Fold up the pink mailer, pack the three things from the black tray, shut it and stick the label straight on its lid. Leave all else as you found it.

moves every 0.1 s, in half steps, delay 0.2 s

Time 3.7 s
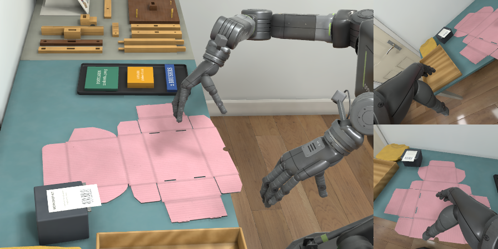C533 R520699567527576440406533499096t515488623i521606624m504606625r487607622l472604602e562676667 L561682472500600500599500511096t515512623i521394624m504394625r487393622l472396602e644676442

R516448459432538432500e507496515
R505440468431542423500e509496518
R493434478430544415500e507496517
R475430492429546410500e509494518
R459432507429548404500e509496518
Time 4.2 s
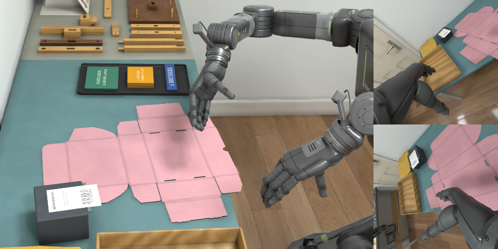C533 R524684554525508403442581492096t515488623i521606624m504606625r487607622l472604602e564675671 L561682471500600500599500511096t515512623i521394624m504394625r487393622l472396602e644676442

R444438523428550397500e509496518
R432446532425548392500e506496513
R429452528424542394500e501492503
R430462525427538399500e496490494
R433476522431538405500
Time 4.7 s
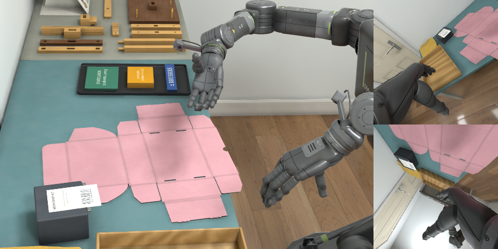C533 R507665558459452422513582444096t515488623i521606624m504606625r487607622l472604602e566673675 L561682472500600500599500511096t515512623i521394624m504394625r487393622l472396602e644676442

R435492524433538407500
R440508526436538410500
R443526529439538412500
R447530537444542417500e489490482
R453528545448546425500e491490482
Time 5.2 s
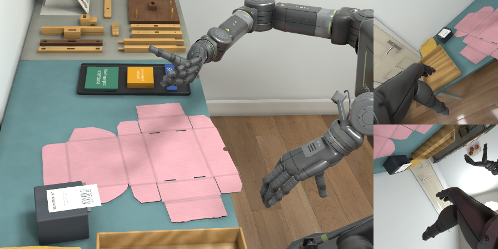C533 R487665566406482471527510404096t515488623i521606624m504606625r487607622l472604602e563668671 L561682471500600500599500511096t515512623i521394624m504394625r487393622l472396602e644676442

R458526555452550431500e494480487
R468524561456550436500e495474490
R482532559460550438500e495476490
R496534554465548441500e495476490
R508540551469548443500e496478492
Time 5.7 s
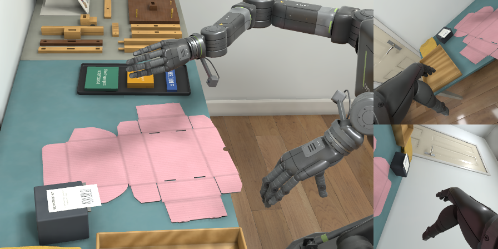C533 R476675580410542508475464410096t515488623i521606624m504606625r487607622l472604602e562664667 L561682471500600500599500511096t515512623i521394624m504394625r487393622l472396602e644676442

R517542556474548447500e498484495
R525542563479546450500
R529542569482544454500
R533542571485542457500
R535536565490536463500
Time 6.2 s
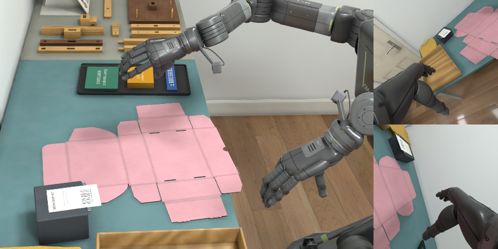C533 R480688596450583524424471443096t515488623i521606624m504606625r487607622l472604602e562661668 L561682471500600500599500511096t515512623i521394624m504394625r487393622l472396602e644676442

R536530555493530466500e505514510
R533524545493526470500
R532520536495522473500
R528514529496516480500
R522508522497512484500
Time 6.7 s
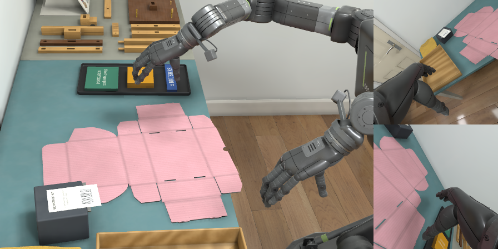C533 R490698610487596526405495470096t515488623i521606624m504606625r487607622l472604602e564663671 L561682472500600500599500511096t515512623i521394624m504394625r487393622l472396602e644676442

R516504516499508489500
R508502509499504496500
hold
R501498503500500500500
hold
